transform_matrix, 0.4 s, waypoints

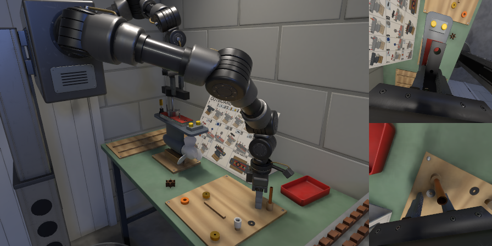R 511 -484 12, 0 0 -100, -77 -63 0, 38. L 450 -74 333, 0 0 -100, -100 -4 0, 26. Base. Camera -77 -959 560, 50 80 -34, 84 -54 -3
right matrix: 0.635 -0.773 0.002 0.511 -0.773 -0.635 -0.002 -0.484 0.003 0.000 -1.000 0.012; gripper: 0.038
left matrix: 0.038 -0.999 -0.001 0.450 -0.999 -0.037 -0.003 -0.074 0.003 0.001 -1.000 0.333; gripper: 0.026
base: 0.000 0.000 0.000

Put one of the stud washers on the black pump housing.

right matrix: 0.646 -0.763 0.006 0.511 -0.763 -0.646 0.000 -0.484 0.004 -0.005 -1.000 0.012; gripper: 0.012
left matrix: 0.030 -1.000 0.001 0.450 -1.000 -0.030 0.006 -0.073 -0.006 -0.001 -1.000 0.333; gripper: 0.016
base: 0.000 0.000 0.001
